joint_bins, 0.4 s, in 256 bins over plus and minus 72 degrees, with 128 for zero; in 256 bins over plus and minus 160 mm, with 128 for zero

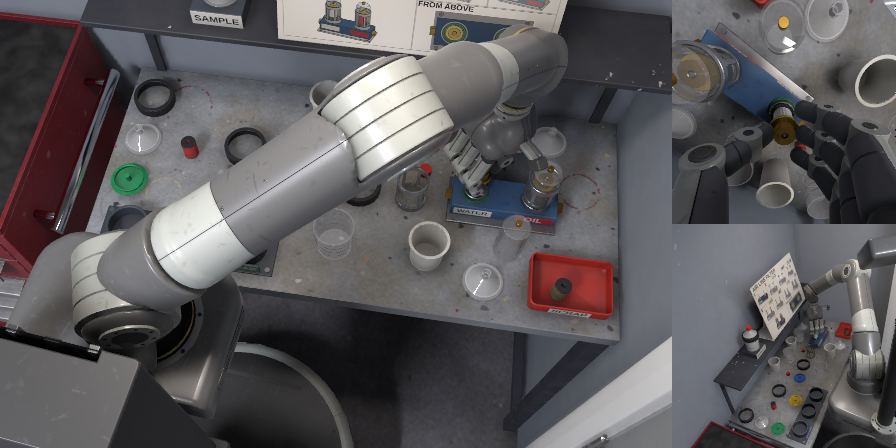R joints 65 49 31 89 -45 64 -172, 495 -408 125, -4 5 -100, -65 76 6, 23, tips 0 -23 176, 30 20 178, 0 23 178, -30 19 178. Torso joints 856. Base. Camera -183 -330 1199, 43 12 -90, 24 -97 -1

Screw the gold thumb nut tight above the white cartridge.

128 128 128 127 128 128 127 10 128 133 127 128 124 127 128 124 127 128 124 127 128 128 128 128
